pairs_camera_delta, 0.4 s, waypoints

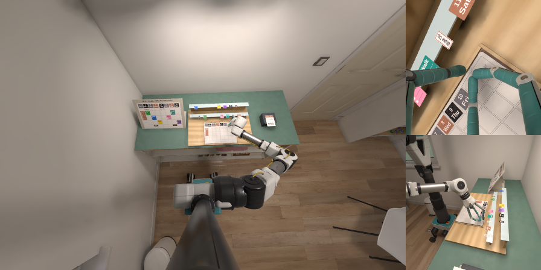R 270 -115 1272, -2 -8 100, 6 100 8, 8, tips 0 -19 199, 6 2 198, -5 2 198. Base. Camera 1194, 0 -38 -93

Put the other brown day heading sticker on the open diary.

position x=+41 y=-18 z=+2 rotation rx=+28.2 ry=-1.4 rz=+0.8 grip=-3 index index_x=-3 index_y=-1 index_z=-1 middle middle_x=+2 middle_y=-1 middle_z=-1 | base forward=+0 left=+0 turn_left=+0.0
